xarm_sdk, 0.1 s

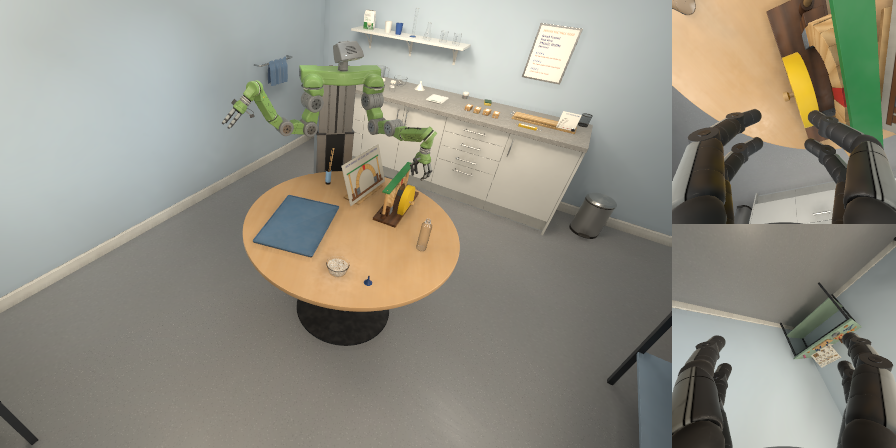R 267 -714 478, 24 -66 -71, 94 -3 34, 126, tips 18 -74 147, 18 74 147, -18 74 147, -18 -74 147. L 608 363 270, 0 0 -100, -88 -47 0, 51, tips 19 34 146, 18 -33 147, -18 -33 146, -18 33 146. Base. Camera 2345 -570 1332, -77 20 -61, 21 98 6
right.set_servo_cartesian([267.0, -714.3, 477.7, 154.2, 37.8, 71.7])
right.set_gripper_position(850)
right.move_thumb(18.4, -73.9, 146.7)
right.move_index(18.4, 73.7, 146.7)
right.move_middle(-18.4, 73.7, 146.7)
right.move_ring(-18.4, -73.7, 146.7)
left.set_servo_cartesian([607.8, 362.7, 270.4, -180.0, -0.1, -61.9])
left.set_gripper_position(346)
left.move_thumb(18.8, 34.0, 146.5)
left.move_index(18.4, -33.3, 146.7)
left.move_middle(-18.4, -32.9, 146.2)
left.move_ring(-18.4, 33.4, 146.3)
base.move(0.0, 0.0, 0.0)

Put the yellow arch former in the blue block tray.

right.set_servo_cartesian([267.4, -713.5, 478.3, 154.1, 37.9, 71.7])
right.move_thumb(18.4, -73.8, 146.7)
right.move_index(18.4, 73.6, 146.7)
right.move_middle(-18.4, 73.6, 146.7)
right.move_ring(-18.4, -73.6, 146.7)
left.set_servo_cartesian([607.8, 363.6, 269.9, -180.0, -0.1, -61.9])
left.set_gripper_position(345)
left.move_thumb(18.9, 34.6, 146.5)
left.move_index(18.4, -33.2, 146.8)
left.move_middle(-18.4, -33.0, 146.1)
left.move_ring(-18.4, 33.6, 146.3)
base.move(15.4, -44.3, 4.4)
